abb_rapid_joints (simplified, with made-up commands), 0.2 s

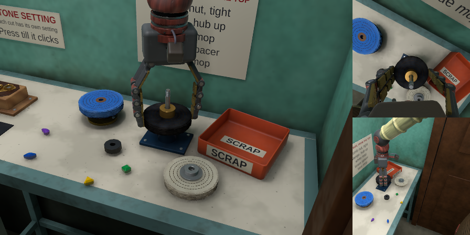R joints -5 39 22 70 0 48 -42, 730 62 69, 1 1 -100, 73 -69 0, 97. Torso joints 263. Camera 292 -268 424, 68 48 -55, 59 -81 3
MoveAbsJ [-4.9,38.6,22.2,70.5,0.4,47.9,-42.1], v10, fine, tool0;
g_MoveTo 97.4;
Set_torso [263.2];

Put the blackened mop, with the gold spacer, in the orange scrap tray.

MoveAbsJ [-4.9,37.6,21.9,70.8,0.4,48.9,-42.0], v20, fine, tool0;
g_MoveTo 91.6;
